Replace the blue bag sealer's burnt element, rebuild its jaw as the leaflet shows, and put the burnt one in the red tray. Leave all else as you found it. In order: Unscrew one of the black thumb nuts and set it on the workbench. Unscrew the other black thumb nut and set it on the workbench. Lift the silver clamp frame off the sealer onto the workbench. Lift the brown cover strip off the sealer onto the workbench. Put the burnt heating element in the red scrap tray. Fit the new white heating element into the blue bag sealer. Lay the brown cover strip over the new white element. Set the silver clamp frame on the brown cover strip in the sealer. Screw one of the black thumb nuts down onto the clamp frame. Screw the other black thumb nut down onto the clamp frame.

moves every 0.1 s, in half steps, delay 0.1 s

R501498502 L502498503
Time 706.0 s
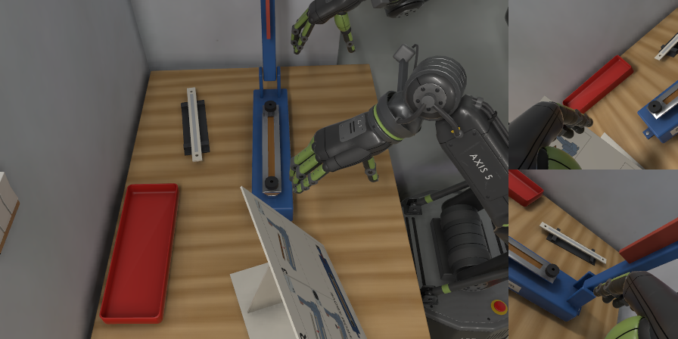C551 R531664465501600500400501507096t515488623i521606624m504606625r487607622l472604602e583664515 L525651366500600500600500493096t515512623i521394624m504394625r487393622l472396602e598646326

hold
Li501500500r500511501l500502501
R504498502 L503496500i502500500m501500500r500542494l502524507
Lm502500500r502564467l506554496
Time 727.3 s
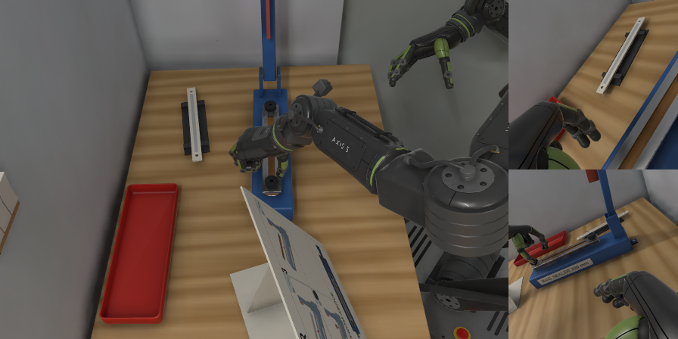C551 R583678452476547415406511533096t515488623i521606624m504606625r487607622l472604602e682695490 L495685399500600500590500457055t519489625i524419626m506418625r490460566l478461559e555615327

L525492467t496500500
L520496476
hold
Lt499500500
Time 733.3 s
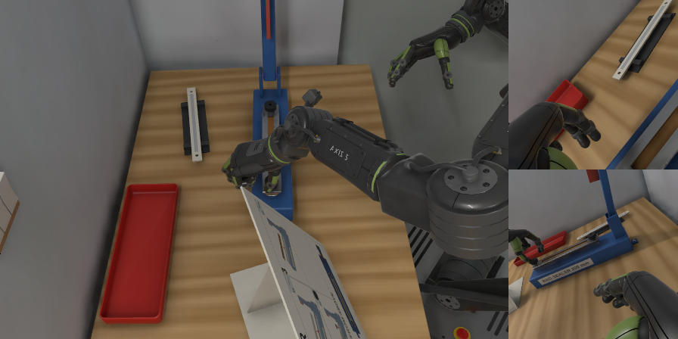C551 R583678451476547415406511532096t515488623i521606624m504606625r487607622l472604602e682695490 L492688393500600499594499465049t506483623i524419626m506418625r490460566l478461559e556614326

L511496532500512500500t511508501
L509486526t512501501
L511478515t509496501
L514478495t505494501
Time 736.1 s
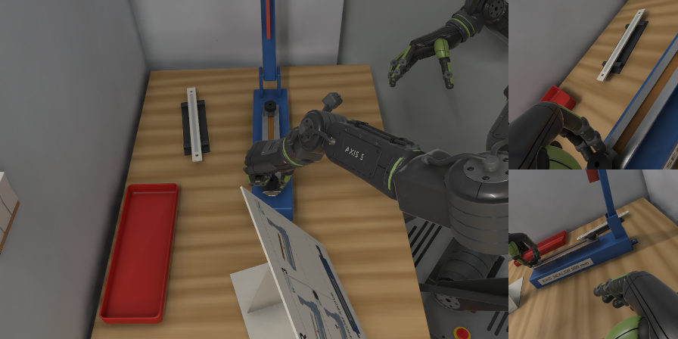C551 R583678452476547415406511532096t515488623i521606624m504606625r487607622l472604602e682695490 L499687393500600501591500458021t515473625i524438626m506438626r490460566l478461559e559609324

L504500499500460500500t501488497r500500497
L503498500499422498500t501487497r500500497l501499498
L501498502499400498500t502487496i497511496m500507497l501499498
L500498500498392501500t503486496r500500497l501499498
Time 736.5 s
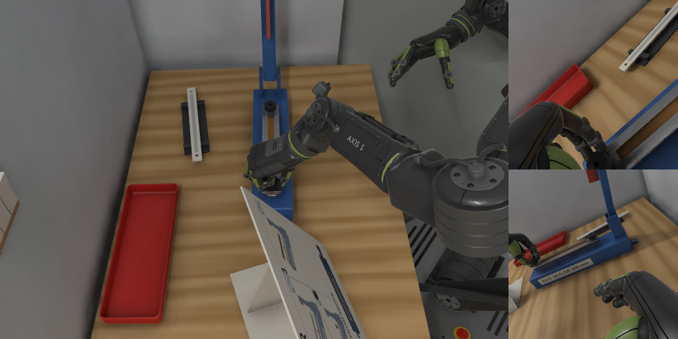C551 R583678452476547415406511533096t515488623i521606624m504606625r487607622l472604602e682695490 L499687393501600501600499495019t514472624i525438626m506438625r490460562l479460556e557613325

L500498500498388501500r500500497l500500498e443586564
L501496502497388500500t504485496l500500498
L501494502497420500500i498509497m499505498r500499497l500500498
L501492502497464500500
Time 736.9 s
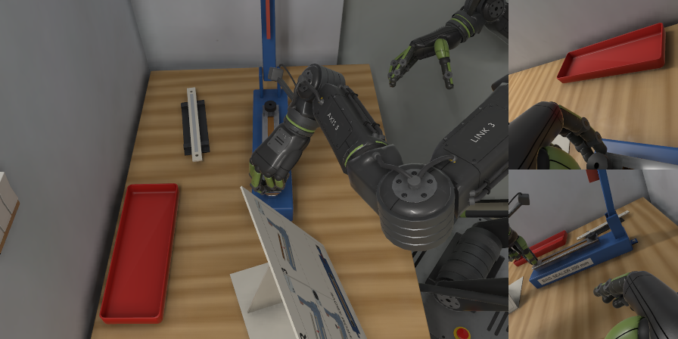C551 R583678452476547415406511532096t515488623i521606624m504606625r487607622l472604602e682695490 L499688393500600501574499567019t514473624i525439626m507439625r490460559l479460553e546630337

L501490502
L501488502r500499499l500499499
L501490502
hold
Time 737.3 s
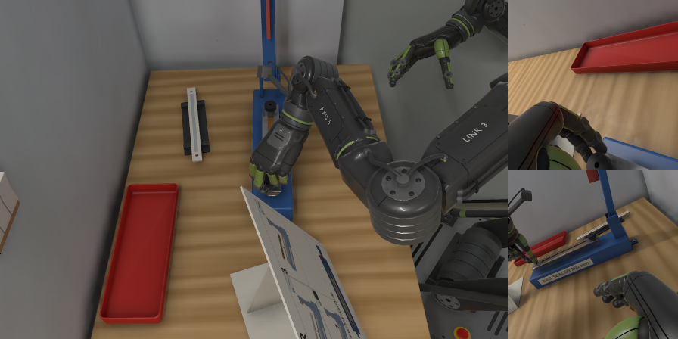C551 R583678452476547415406511532096t515488623i521606624m504606625r487607622l472604602e682695490 L499686393500600500568500573019t515473624i525439626m506439625r490459557l479459552e544632341

Lr499499499l500499499
hold
hold
L495492506501508502500
L485486516501518502500
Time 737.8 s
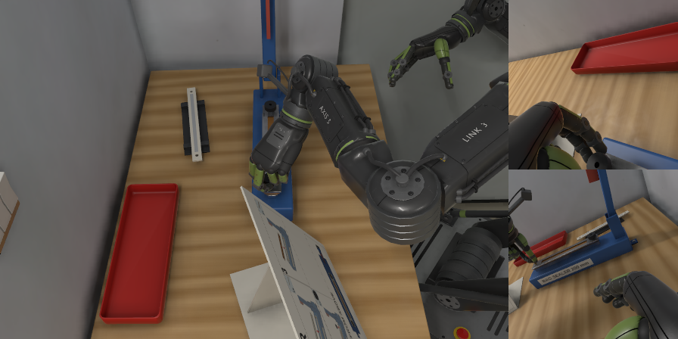C551 R583678452476547415406511532096t515488623i521606624m504606625r487607622l472604602e682695490 L499686393500600500569500573019t515473624i525439626m506439625r490458556l478458551e544632341

L473492524500528500500
L467504529500534500500
L464512529500538500500
L465514530501538502500
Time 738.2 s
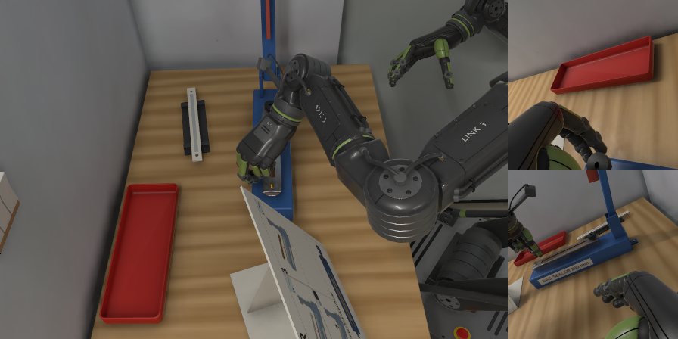C551 R583678452476547415406511532096t515488623i521606624m504606625r487607622l472604602e682695490 L492686398500600500583499556019t515473624i525439626m506439625r490458556l478458551e543633342

L463514531501538502500
L465514533501538502500
L463514531500538503500
L465514530500538503500
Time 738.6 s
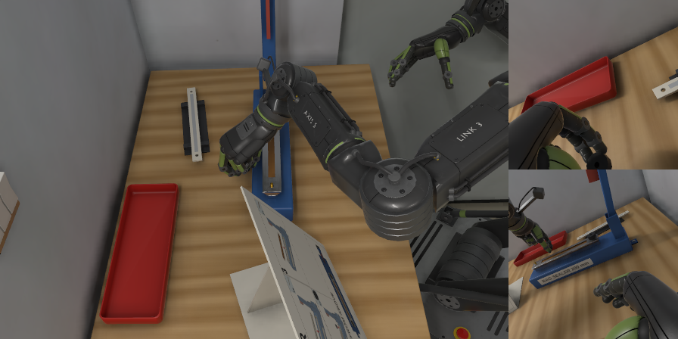C551 R583678452476547415406511532096t515488623i521606624m504606625r487607622l472604602e682695490 L484689405500600500595499530019t515473624i525439626m506439625r490458556l478458551e542634344

L468516528501538502500
L473520524501536502500
L478534521501528502500
L481550519501516502500
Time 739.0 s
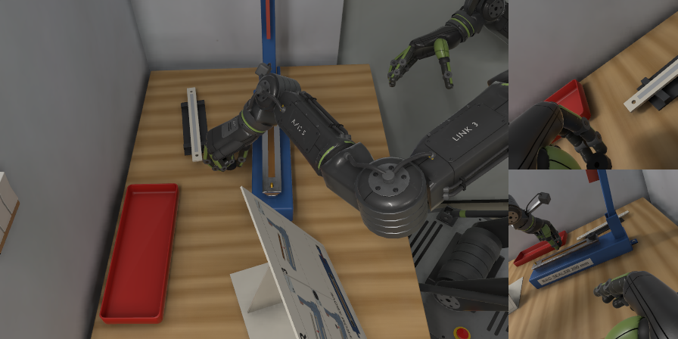C551 R583678452476547415406511532096t515488623i521606624m504606625r487607622l472604602e682695490 L476694410500600500600500504019t515473624i525439626m506439625r490458556l478458551e541636346

L488558511500508500500
L498556504e500516510
L503536500e499506506
hold
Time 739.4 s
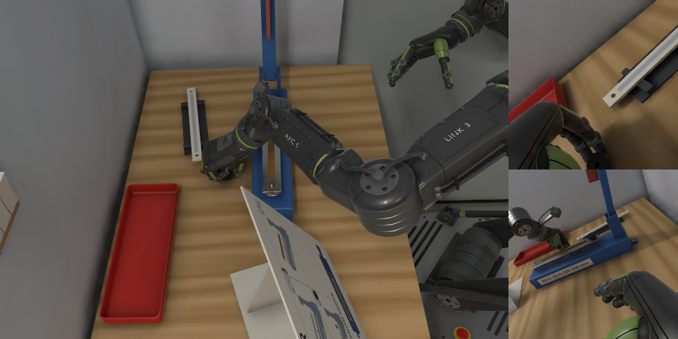C551 R583678452476547415406511532096t515488623i521606624m504606625r487607622l472604602e682695490 L474707412500600500600500498019t515473624i525439626m506439625r490458556l478458551e541641349

L503498500
hold
Lt502486497m500504499r500499500
Lt501494499i499504499m500502500
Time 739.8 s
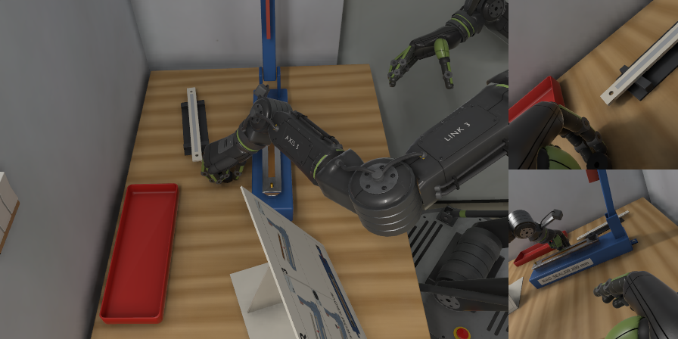C551 R583678452476547415406511532096t515488623i521606624m504606625r487607622l472604602e682695490 L474707412500600500600500498019t515473624i525439626m506439625r490458556l478458551e541641349

L503496500t500501500i500499500m500499500r500501500
L503494500t500502500i500497500m500497500r500501500
L501492502t500504500i500496500m500495500
L501470502t500512500i500484499m500485500r500501502l500501501
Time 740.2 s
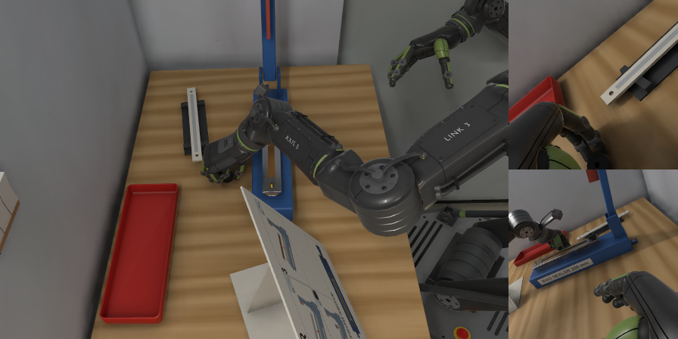C551 R583678452476547415406511532096t515488623i521606624m504606625r487607622l472604602e682695490 L474707412500600500600500498023t515475625i525437626m506437625r490458556l478458551e541641349

L504438502t500515500i499481499m500482500r500501506l501502505
L509426506500504500500t500510500i499485500r500501506l500502504
L515436514500508500500t500504500i499494500l501502504
L520454525500518500500r500500502l501501505
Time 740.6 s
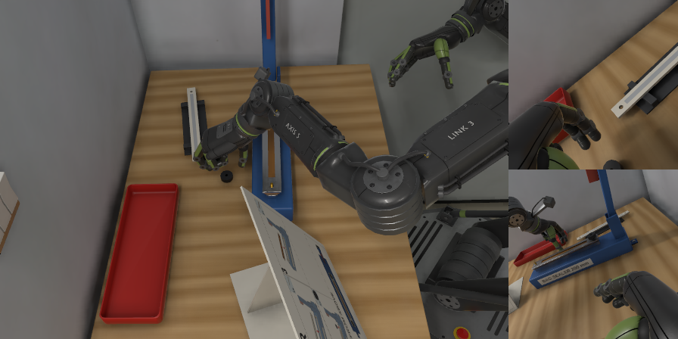C551 R583678452476547415406511532096t515488623i521606624m504606625r487607622l472604602e682695490 L475695413500600500600500496054t515488625i524418626m506420625r490459561l478460555e540638348

L524468530500528500500t500499500r500500502
L527478534500532500500r500500502
L530482538500534500500m501500500r500500502l500500501
L532484541500536500500r500500502
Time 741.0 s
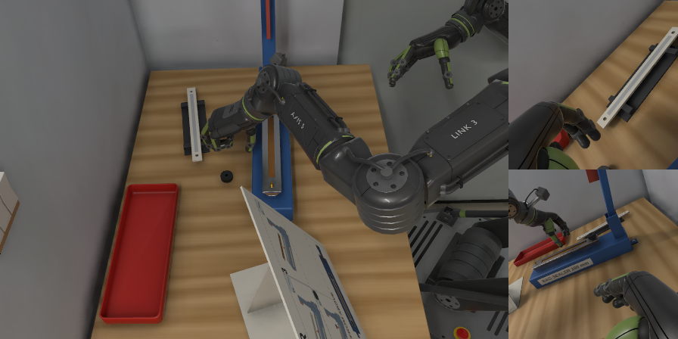C551 R583678452476547415406511532096t515488623i521606624m504606625r487607622l472604602e682695490 L480689420500600500597500476054t515488625i524418625m506419625r490459564l479461559e540635347

L533486543501536502500
L533486543501534502500
L535486541500534500500
L532486541500534500500
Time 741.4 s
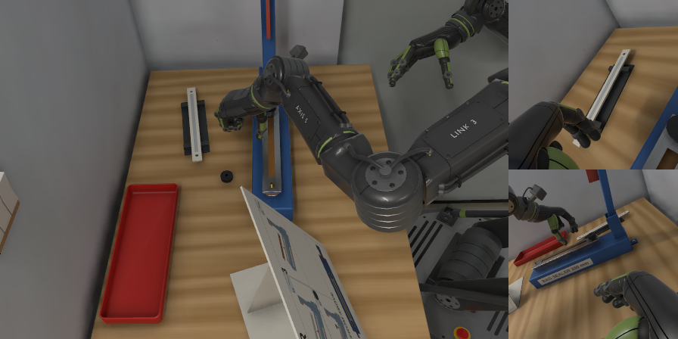C551 R583678452476547415406511532096t515488623i521606624m504606625r487607622l472604602e682695490 L486687429499600500588501452054t515488625i524418625m507419625r490459566l479461559e540635347

L532486541500534500500
L532486541500536500500
L533484543500536500500
L534484540500534500500
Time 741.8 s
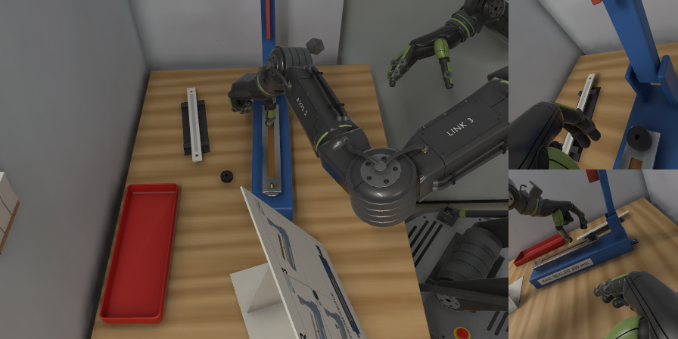C551 R583678452476547415406511532096t515488623i521606624m504606625r487607622l472604602e682695490 L493684438500600500572500430054t515488625i524418625m507419625r490459566l479461559e539636350

L534486540500534500500e490496517
L530496538500532500500
L525508531502526499500
L517510520502516499500
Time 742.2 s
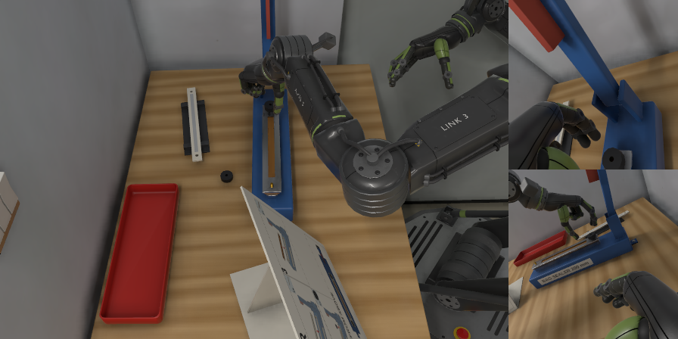C551 R583678452476547415406511532096t515488623i521606624m504606625r487607622l472604602e682695490 L499683447500600500553500415054t515488625i524418625m507419625r490459566l479461559e537636354

L507504507500506500500
hold
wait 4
L504498499
hold
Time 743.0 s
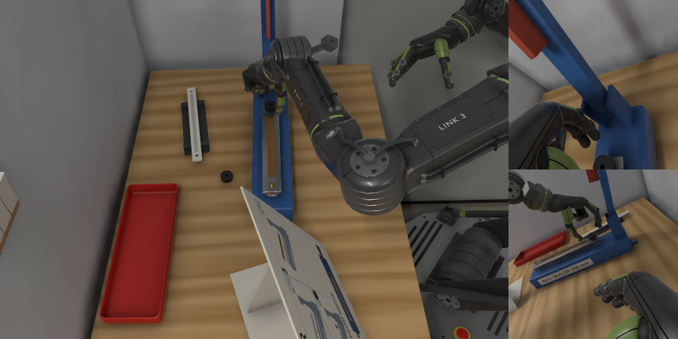C551 R583678452476547415406511532096t515488623i521606624m504606625r487607622l472604602e682695490 L500684449500600500549500413054t515488625i524418625m507419625r490459566l479461559e536637355

hold
L500506500t500498500i500502500m500502500
L499514498t500495500i500505500m500505500
L499516498
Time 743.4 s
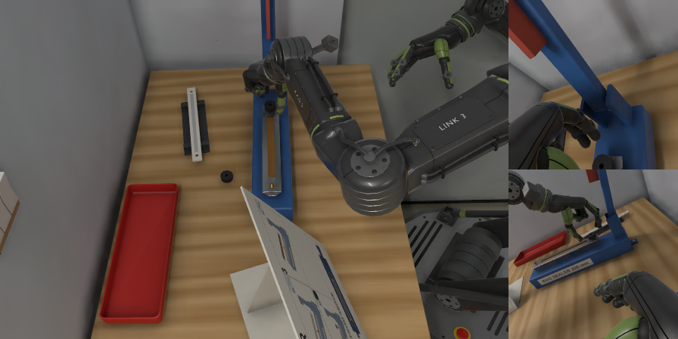C551 R583678452476547415406511532096t515488623i521606624m504606625r487607622l472604602e682695490 L500685448500600500549500413054t515487625i524419625m507419625r490459566l479461559e536637355

L502510499t500495500i500505500m500505500
L503506500t500496500i500505500m500505500
Lt500496500i500505500m500505500
Lt500496500i500505500m500505500
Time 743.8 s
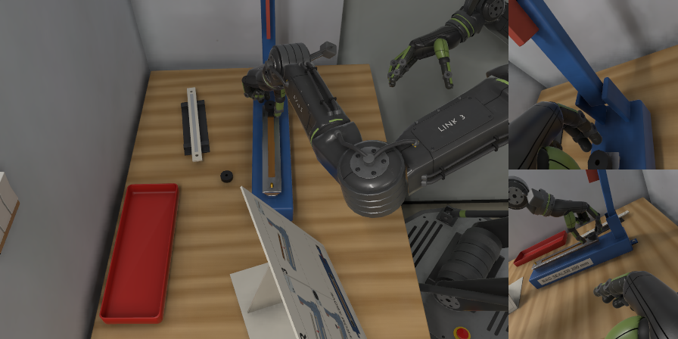C551 R583678452476547415406511532096t515488623i521606624m504606625r487607622l472604602e682695490 L500688448500600500549500413042t515482625i524425625m507425625r490459566l479461559e537638355

Lt500496500i500505500m500505500
Lt500495500i500505500m500505500
Lt500495500i500505500m500505500
Lt500495500i500506500m500505500
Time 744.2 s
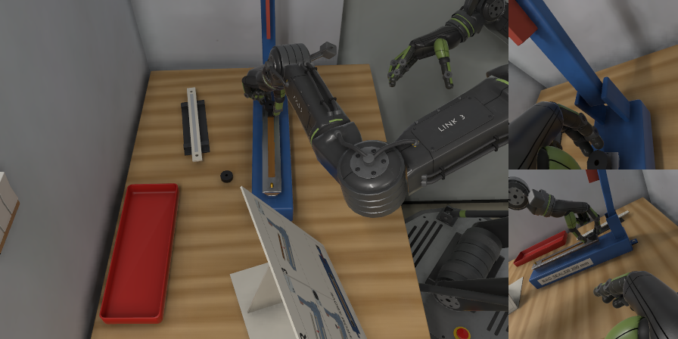C551 R583678452476547415406511532096t515488623i521606624m504606625r487607622l472604602e682695490 L500688448500600500549500413031t515477625i524431626m507431625r490459566l479461559e537638355

Lt500495500i500505500m500505500
Lt500495500i500501500m500505500
L504498499500494500500t500497500m500499500
L504500499497464500500t501488497i499508498m499505498r500500499l500500499
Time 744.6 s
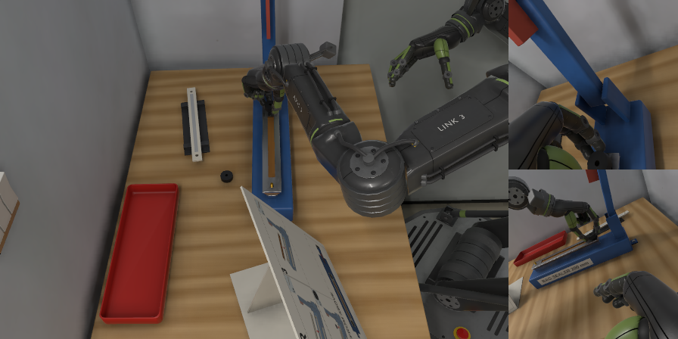C551 R583678452476547415406511532096t515488623i521606624m504606625r487607622l472604602e682695490 L499688448500600500549500413022t515472625i524435626m507436626r490459566l479461559e537638355

L504500499497430500500t502478492i498514496m499511495r500500497l501500498
L503498500500408500500t503478492i498515496m499513495l501499497
L501496502501396502500t504476491i497516495m499513494r500500497
L501496502500388503500t505473489i497517494m499514493r500500497l501499497
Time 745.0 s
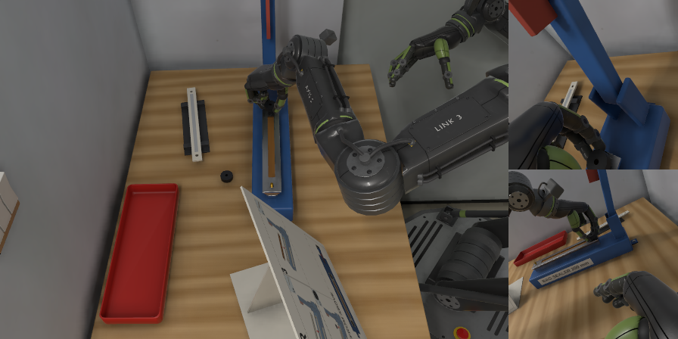C551 R583678452476547415406511532096t515488623i521606624m504606625r487607622l472604602e682695490 L500689448501600500581499442018t514470624i524436626m506436625r490459563l479461557e536641359

L500496500498386501500t505471488
L500494500498410501500m500513494r500500497l500500498
L500494500498456501500r500499497l500500498
hold
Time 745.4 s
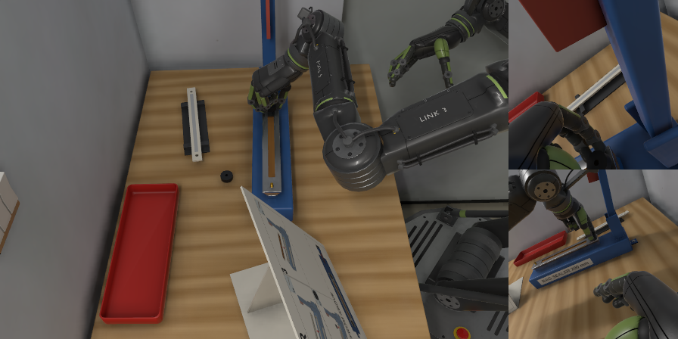C551 R583678452476547415406511532096t515488623i521606624m504606625r487607622l472604602e681695490 L500689448500600500599499514018t514470624i524437626m505438624r490459560l479460555e534649376

Lt506471488m500512495r500499497l500499498
hold
Lt503485495i498508497m500506497r500500499
Lt499500500i500501500m500500499r500500501l500501501
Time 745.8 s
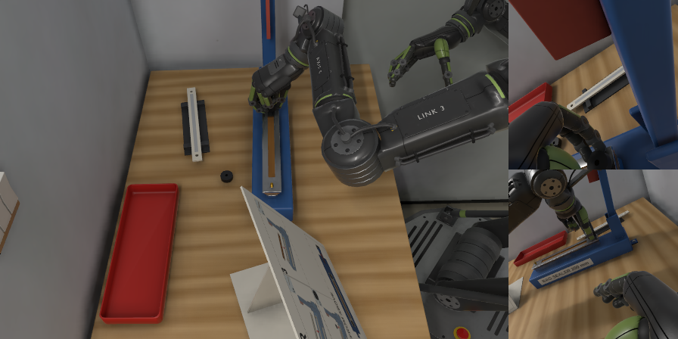C551 R583678452476547415406511532096t515488623i521606624m504606625r487607622l472604602e682695490 L500689448500600500598500519018t514470624i524437626m506438625r490458557l479459552e534649377

Lt499502500i500498500m500498500
Lt500503500i500496500m500496500
Lt500509500i500489500m500489501r500500502l500500502
Lt501518500i500483500m500482501
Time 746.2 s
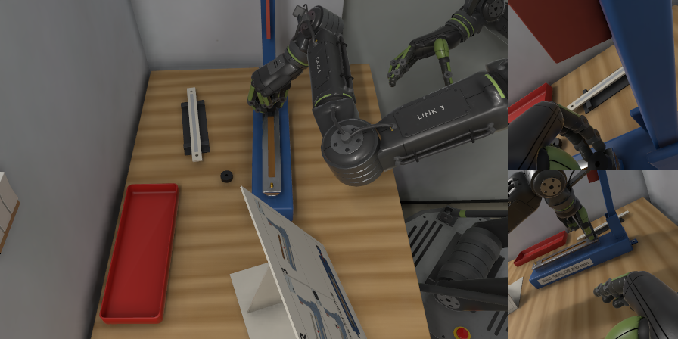C551 R583678452476547415406511532096t515488623i521606624m504606625r487607622l472604602e682695490 L500688448500600500598500519023t514474624i524435626m506436624r490458558l478460553e534649377

Lt501515500i500486500m500486501r500503504
Lt501508500m501492500r500503504l500500502
Lt501500500i500498500
Lr500500502
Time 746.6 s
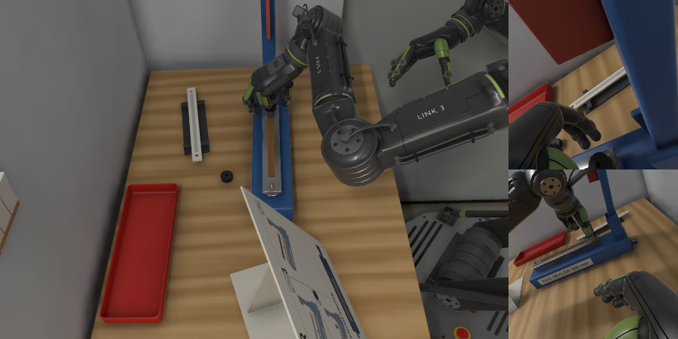C551 R583678452476547415406511532096t515488623i521606624m504606625r487607622l472604602e682695490 L500688448500600500598500519055t515489624i524419626m506420625r490461562l478460555e534649377

Lm500499500l501500502
Lr500499501
Lr500499501
Lr500499501l500500502
Lr500499501
L500498500r500499501
L497498502500508500500l500501501
L492498506500522500500
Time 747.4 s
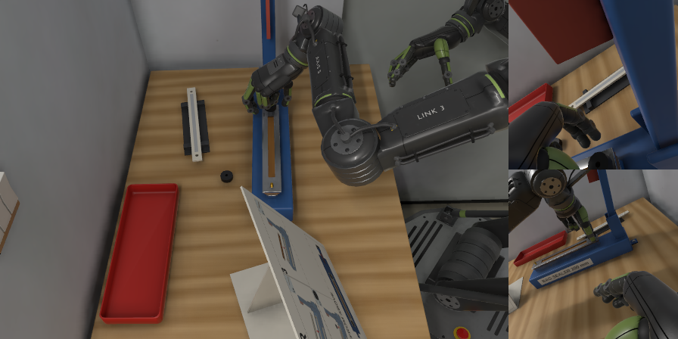C551 R583678452476547415406511532096t515488623i521606624m504606625r487607622l472604602e682695490 L500688448500600500598500519054t515488625i524418626m506419625r490460565l478460559e534649377

L486498508500534500500
L480498507501538502500
L480498510501538502500
L483496517500536500500
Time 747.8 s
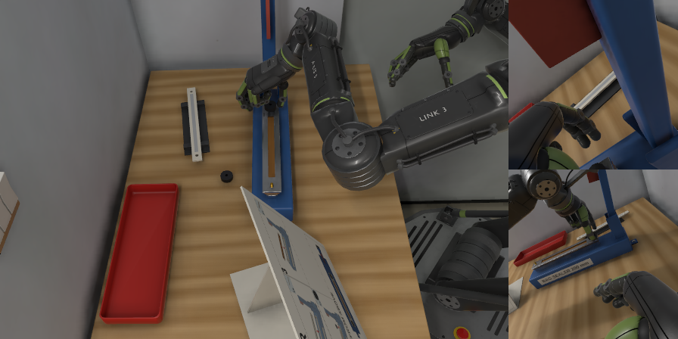C551 R583678452476547415406511532096t515488623i521606624m504606625r487607622l472604602e682695490 L496689450500600500600500497054t515488625i524418626m506419625r490460566l478461560e534648373

L482496523501532502500
L480496520501532502500t500493500
L478496511501532502500t499490500
L477496499501530502500t497488500
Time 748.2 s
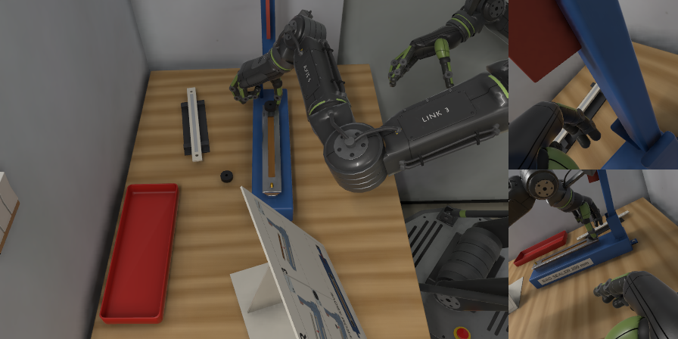C551 R583678452476547415406511532096t515488623i521606624m504606625r487607622l472604602e682695490 L493688454500600500596500472062t518495625i524418626m506419625r490460566l478461560e534646372

L481498487501522502500t494487499
L488498477498510501500t490490499
L495498469t487494499
L509500471t488502500
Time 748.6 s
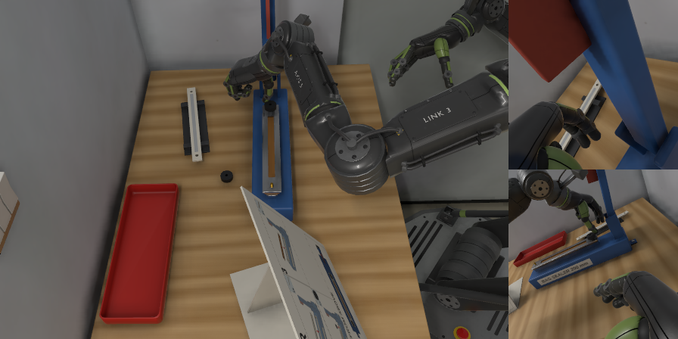C551 R583678452476547415406511533096t515488623i521606624m504606625r487607622l472604602e682695490 L489688454500600500590500457046t521480624i524418626m506419625r490460566l478461560e534645369

L519502479t492506500
L525498490t496508500
L524498500t500508500
L523498508t502507501
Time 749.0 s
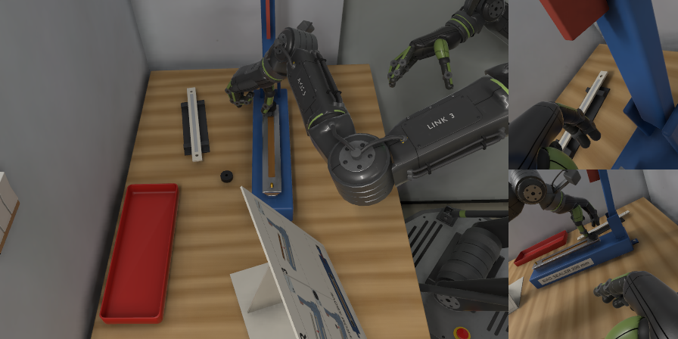C551 R583678451476547415406511532096t515488623i521606624m504606625r487607622l472604602e682695490 L491688449500600500590500457048t509482623i524418626m506419625r490460566l478461560e535644364

L521498515t505506501
L516496523t507505501
L506496525t509502501
L497496527t511499501e494498522
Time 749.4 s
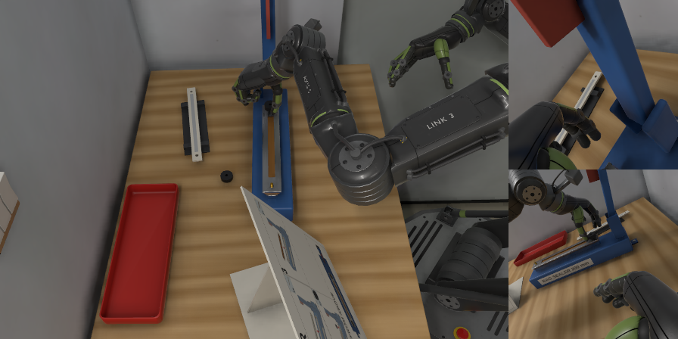C551 R583678451476547415406511532096t515488623i521606624m504606625r487607622l472604602e682695490 L495688451500600500590500457058t506491624i524418626m506419625r490460566l478461560e535645366

L488496521t511494501
L481496514t509490501
L476496505t504487500
L475496493t500487500
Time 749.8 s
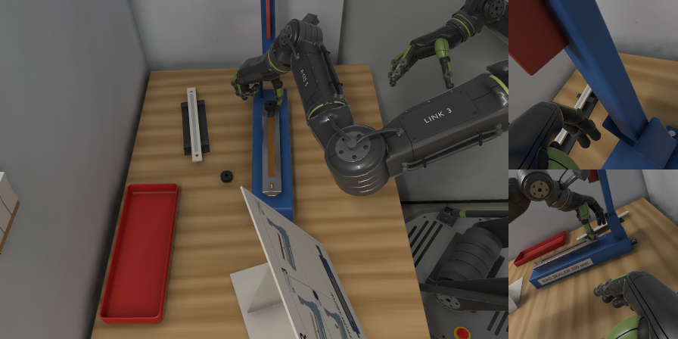C551 R583678452476547415406511533096t515488623i521606624m504606625r487607622l472604602e682695490 L493688455500600500590500457063t519497624i524418626m506419625r490460566l478461560e534645370

L479496485t496487500
L485496476t493491500
L492498476t490496500
Lt488501500
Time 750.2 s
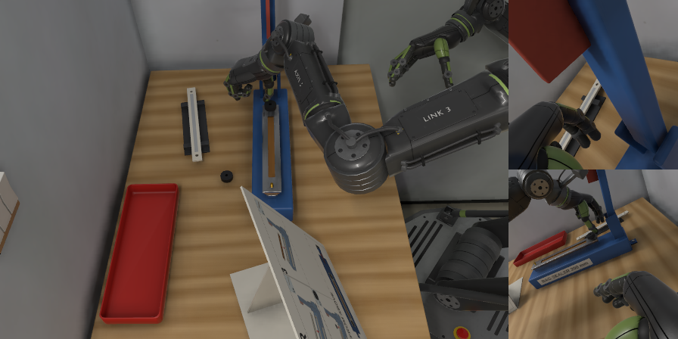C551 R583678452476547415406511533096t515488623i521606624m504606625r487607622l472604602e682695490 L489688454500600500590500457047t525481624i524418626m506419625r490460566l478461560e534644369

Lt489506500
L504500495t491509500
Lt494511500
Lt496512500
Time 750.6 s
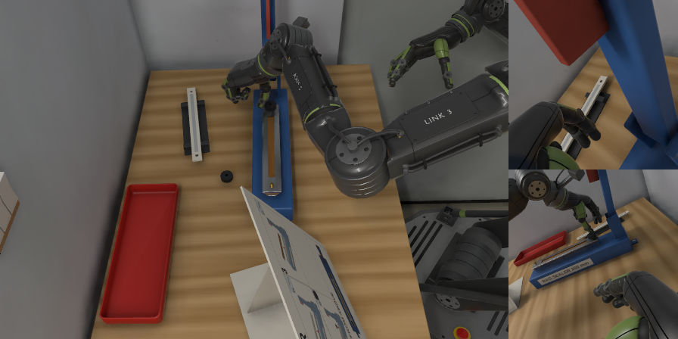C551 R583678452476547415406511532096t515488623i521606624m504606625r487607622l472604602e682695490 L488688451500600500590500457045t514478624i524418626m506419625r490460566l478461560e534644367

Lt499512500
Lt501512500
Lt502512501
Lt504511501
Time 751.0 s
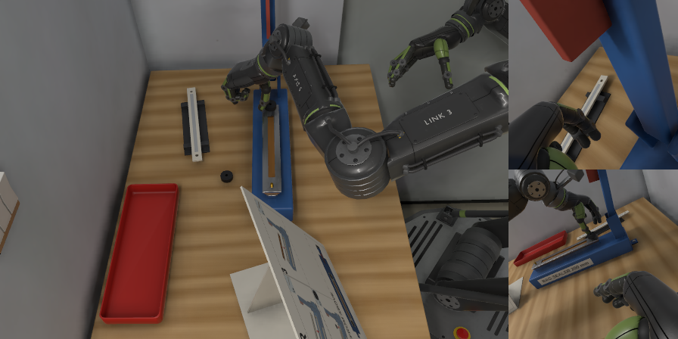C551 R583678452476547415406511532096t515488623i521606624m504606625r487607622l472604602e682695490 L488688451500600500590500457051t509484623i524418626m506419625r490460566l478461560e534644367

L511498495t505510501
L516498488t507509500
L522498489t508508500
L525498494t508506500
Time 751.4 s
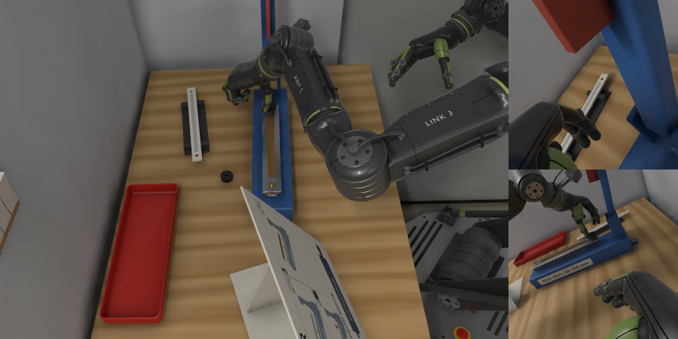C551 R583678452476547415406511532096t515488623i521606624m504606625r487607622l472604602e682695490 L489688449500600500590500457056t510489624i524418626m506419625r490460566l478461560e534644366

L527498503t508503500
L524496512t507500501
L517496517t504497501
L510496520t502495501
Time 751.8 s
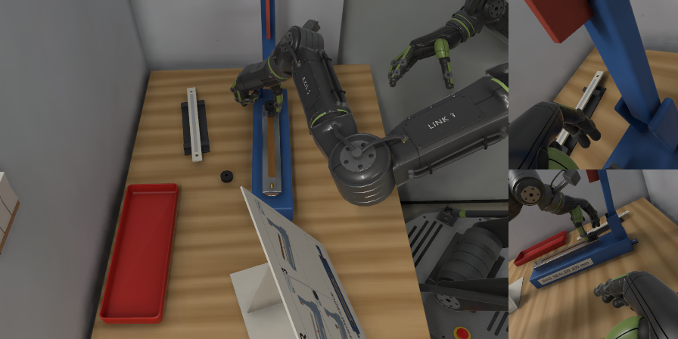C551 R583678452476547415406511532096t515488623i521606624m504606625r487607622l472604602e682695490 L494688450500600500590500457062t517496624i524418626m506419625r490460566l478461560e535644365

L501498522t500494500
L492498520t499494500
L485496513t498493500
L480496507t497492500
